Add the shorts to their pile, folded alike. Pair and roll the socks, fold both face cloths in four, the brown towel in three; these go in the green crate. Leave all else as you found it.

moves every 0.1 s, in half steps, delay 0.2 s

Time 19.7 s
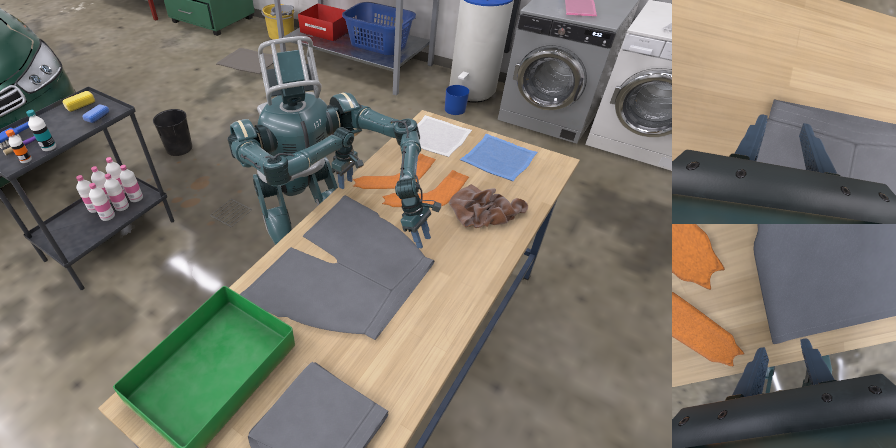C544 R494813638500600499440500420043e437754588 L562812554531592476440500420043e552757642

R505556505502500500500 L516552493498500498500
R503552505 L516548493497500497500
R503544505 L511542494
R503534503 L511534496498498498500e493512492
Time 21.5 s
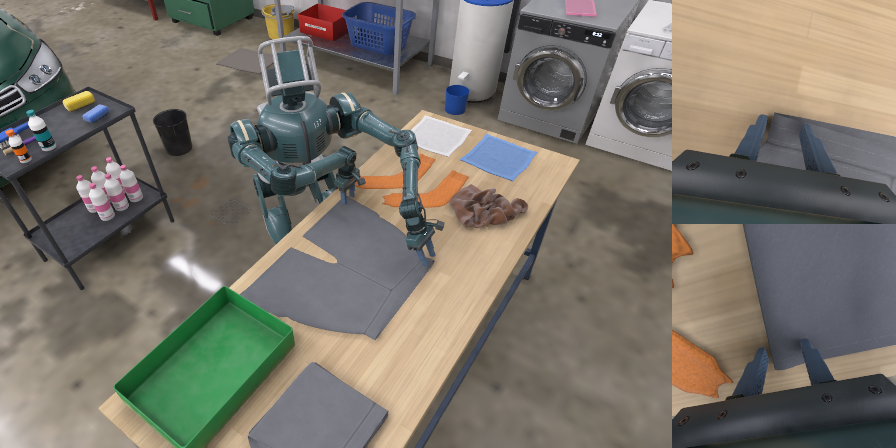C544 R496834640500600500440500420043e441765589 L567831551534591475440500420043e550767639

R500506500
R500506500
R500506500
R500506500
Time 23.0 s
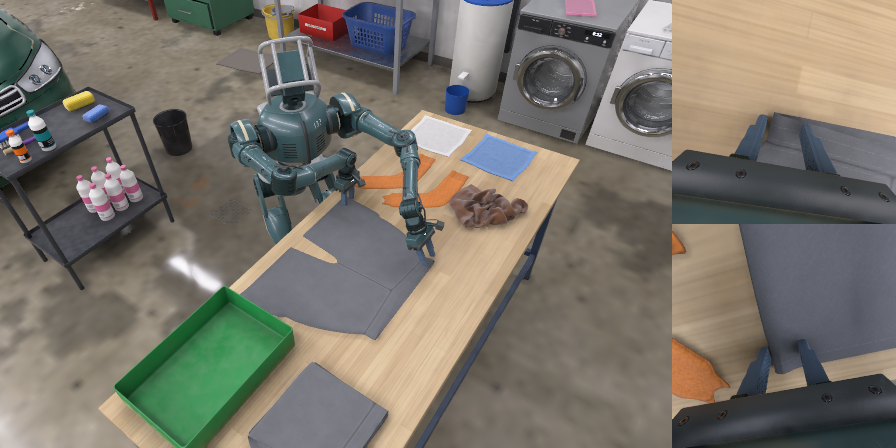C544 R495836640500600500440499420037e442766589 L567831551534591475440500420043e550767639

R502506502500500500497
hold
hold
R500504502
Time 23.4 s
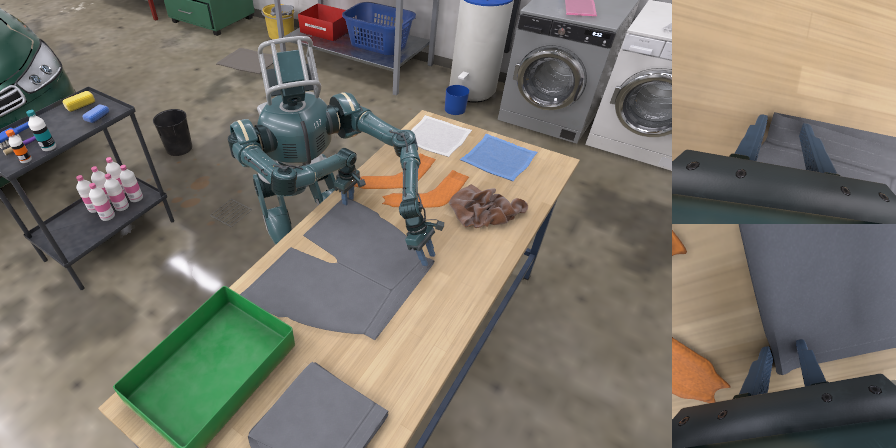C544 R496836640500600499440499420033e442766590 L567831551534591475440500420043e550767639

R500504502502500498495
hold
hold
hold
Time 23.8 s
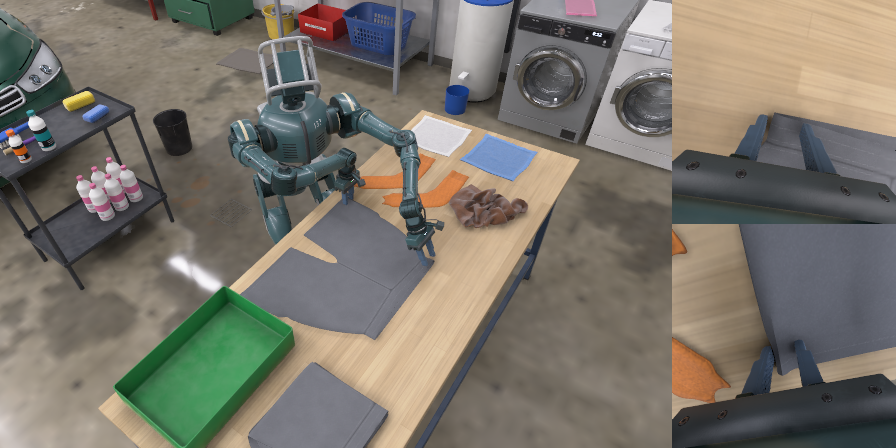C544 R496836640500600499440500420029e441766589 L567831551534591475440500420043e550767639

R500506502502498500494
hold
R500506500500500500500
hold
R500504500500500500494
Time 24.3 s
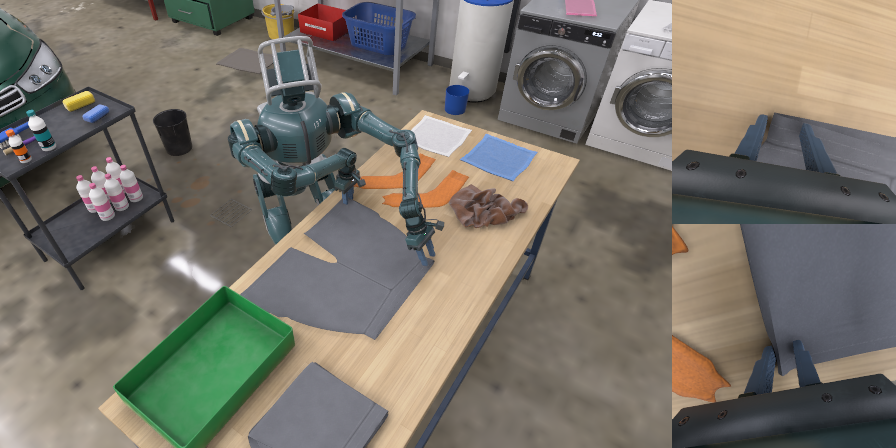C544 R496836640500600500440500420025e441766589 L567831551534591475440500420043e550767639

hold
hold
R500506502
R500506502502500500495
hold
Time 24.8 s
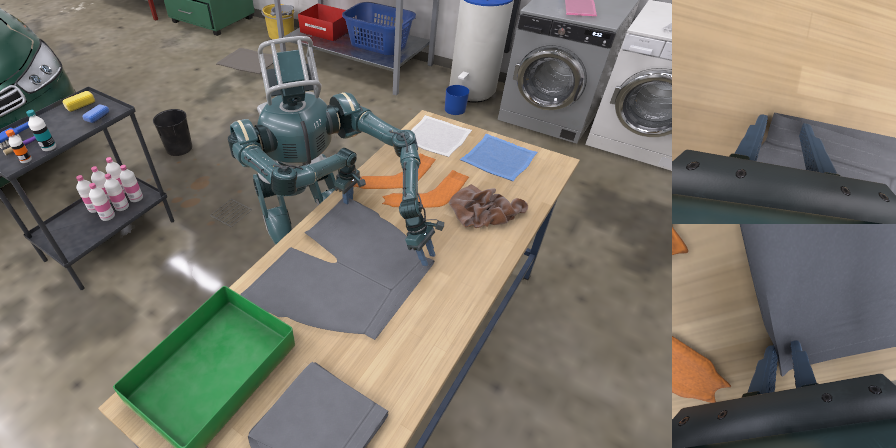C544 R496836640500600499440499420020e442766590 L567831551534591475440500420043e550767639

hold
hold
R500504502500500500495
hold
R500506502
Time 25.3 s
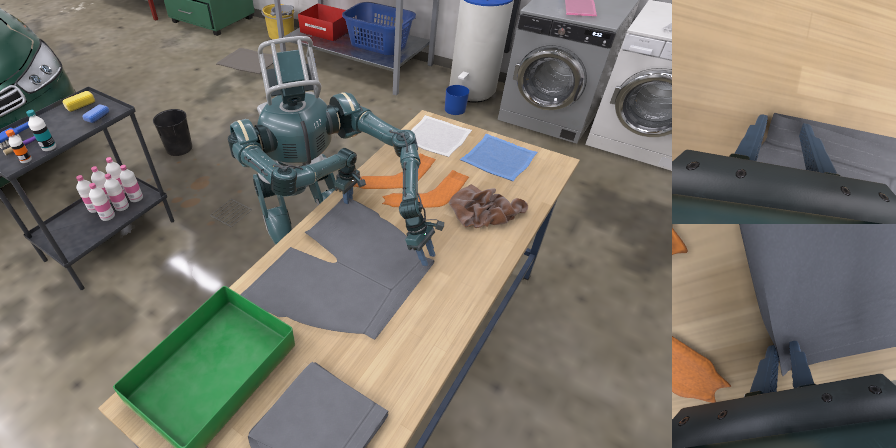C544 R496836640500600500440500420016e442766589 L567831551534591475440500420043e550767639

hold
R500506502502500498495
hold
hold
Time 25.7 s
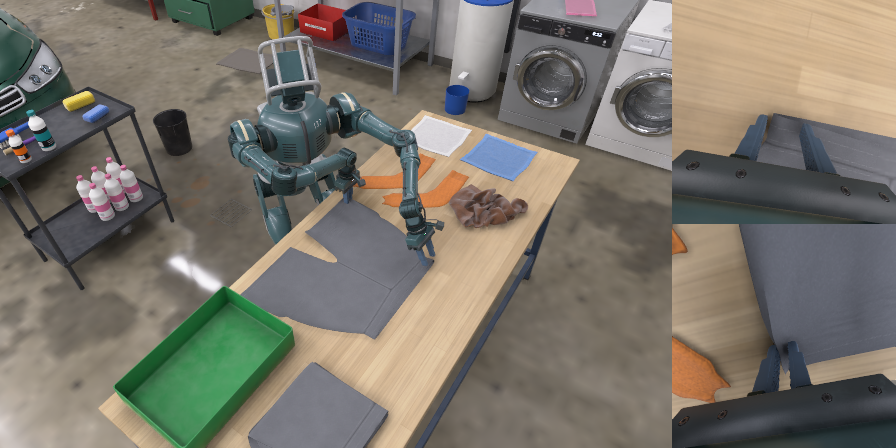C544 R496836640500600499440499420008e441766589 L567831551534591475440500420043e550767639

R500504502
hold
hold
R500506502
hold
hold
hold
hold
R500504502
hold
hold
R500506502
hold
hold
hold
hold
R500504502
hold
hold
R500506502
hold
hold
hold
hold
R500504502
hold
hold
R500506502
hold
hold
hold
hold
R500504502
hold
hold
R500506502
hold
hold
hold
hold
R500504502
hold
hold
R500506502
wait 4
R500504502
hold
hold
R500506502
hold
hold
hold
L500502500
L500504500
L500508500
L500508500
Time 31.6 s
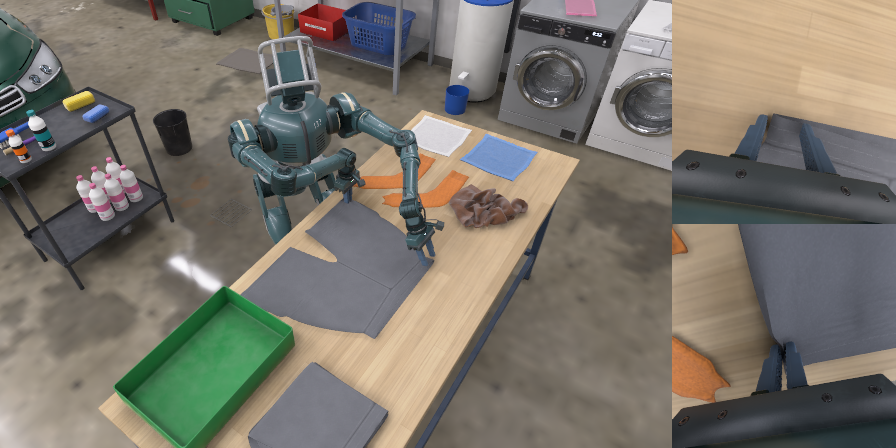C544 R496836640500600500440500420008e441766589 L567831551534591475440500420043e550767639

L500508500
L502506500
L502508500
L500508500
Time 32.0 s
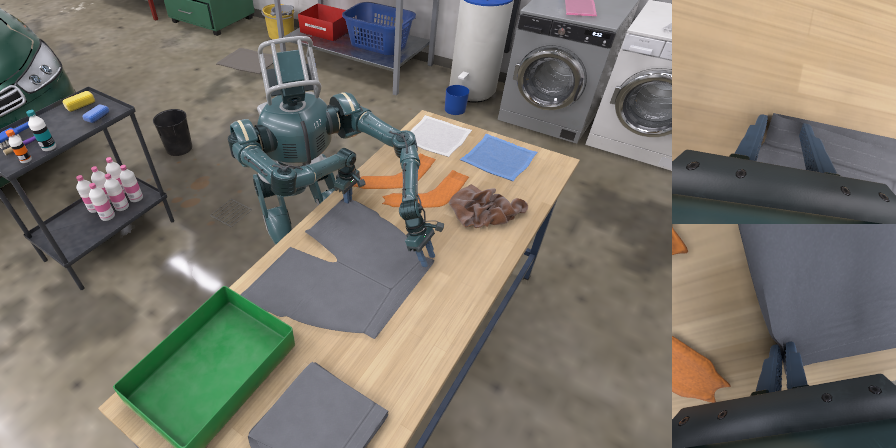C544 R496836640500600500440500420008e441766589 L567832551534591475440500420043e550768639

L500508500
L500506500
L500508500
L500510500
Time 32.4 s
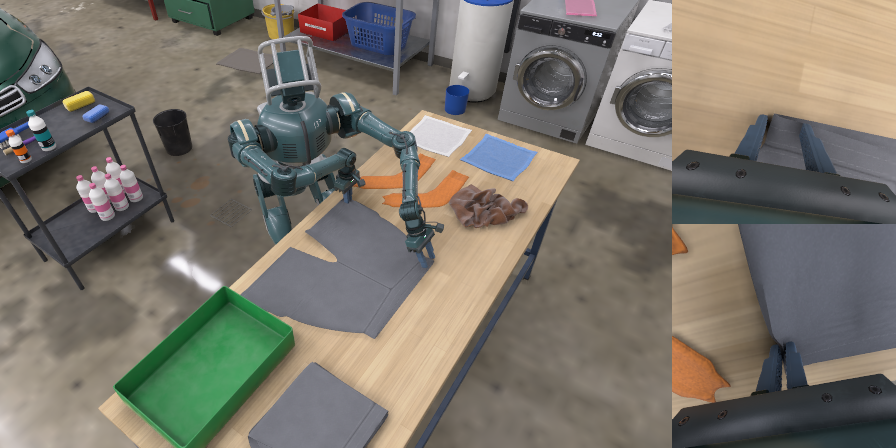C544 R496836640500600500440500420008e441766589 L567834551534590474440500420043e550769639

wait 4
L500508500502500500495
hold
hold
L502510502
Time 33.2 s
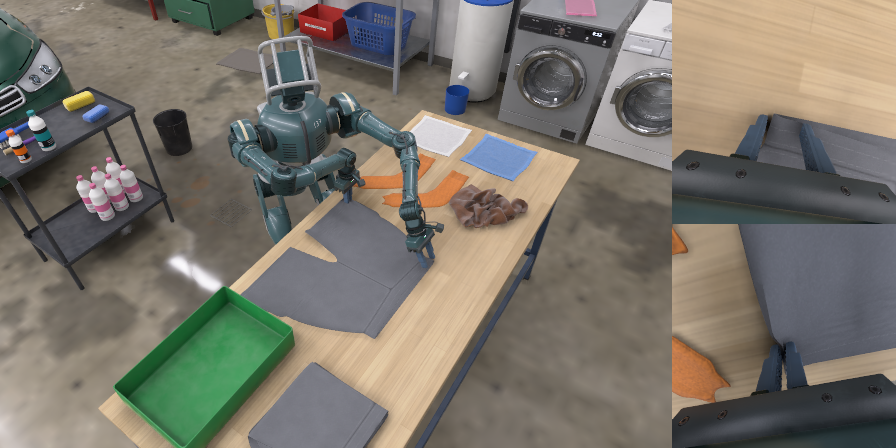C544 R496836640500600500440500420008e441766589 L567834551534590474440499420040e550769639

L502510502502500498493
hold
hold
hold
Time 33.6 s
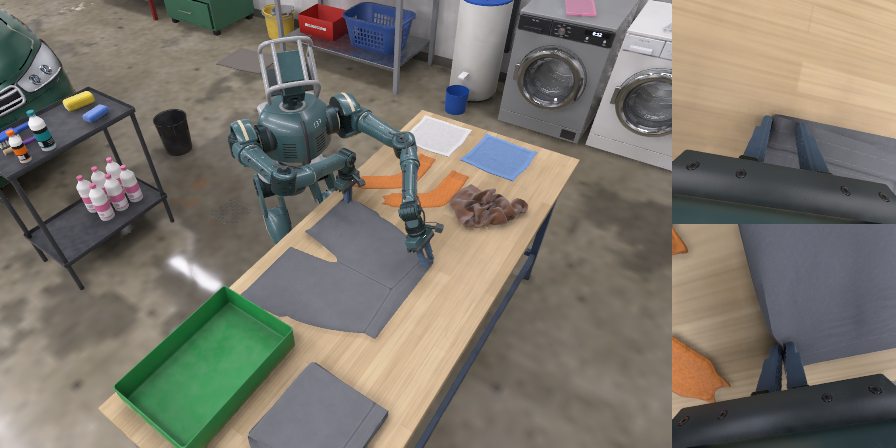C544 R496836640500600500440500420007e441766589 L567834551534590474440499420032e550769639

L503508503502500500494
L503510503
hold
hold
L503510503502500498494
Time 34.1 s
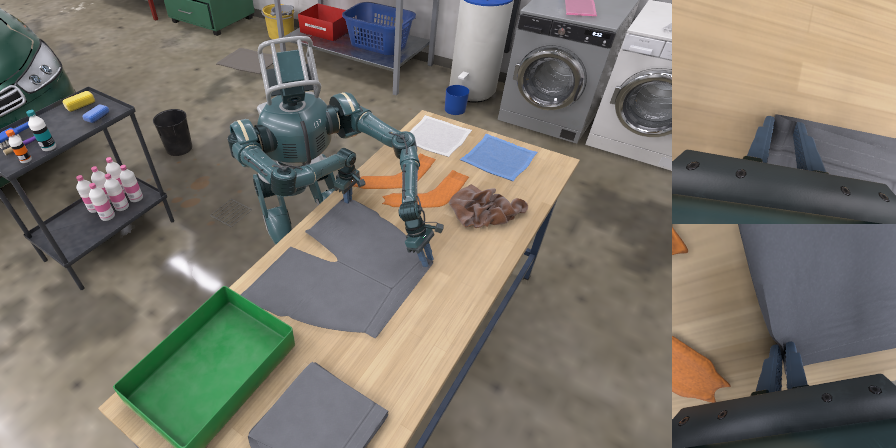C544 R496836640500600500440500420007e441766589 L567834551534590474440499420027e550769639

hold
hold
hold
L503510503502500500494
hold
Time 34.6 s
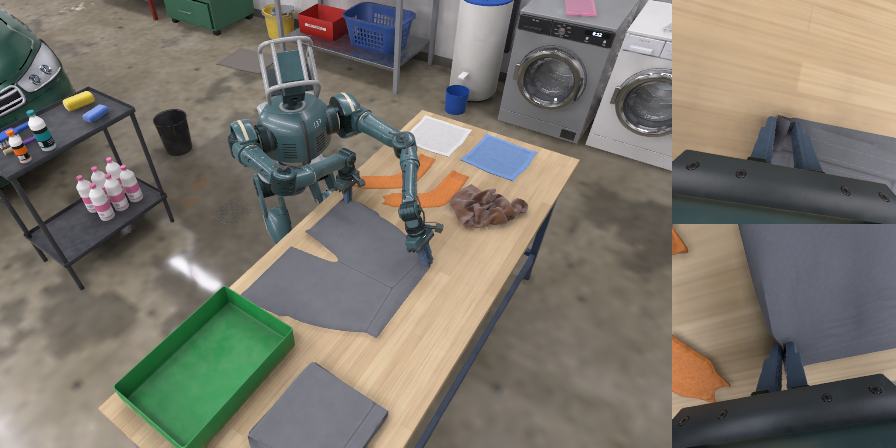C544 R496836640500600500440500420007e441766589 L567834551534590474440499420022e550769639

hold
hold
L503508505502500498492
hold
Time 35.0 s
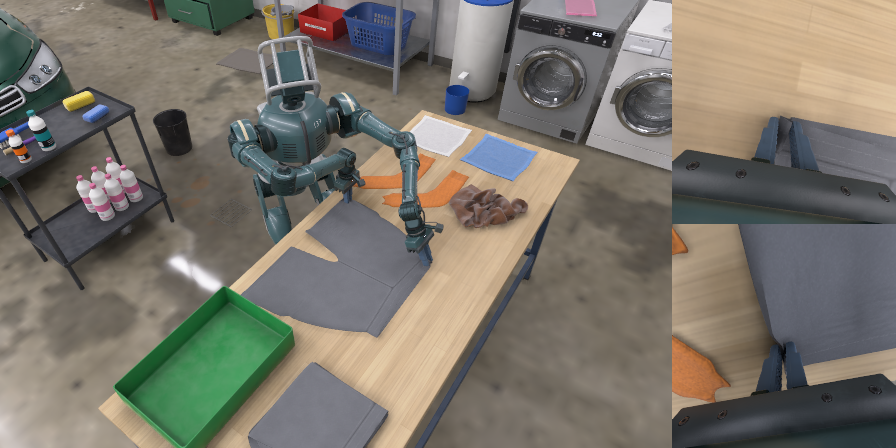C544 R496836640500600500440500420007e441766589 L567834551534590473440499420017e550769639

L505510503
hold
L503510503502500500494
L503510503502500500494
hold
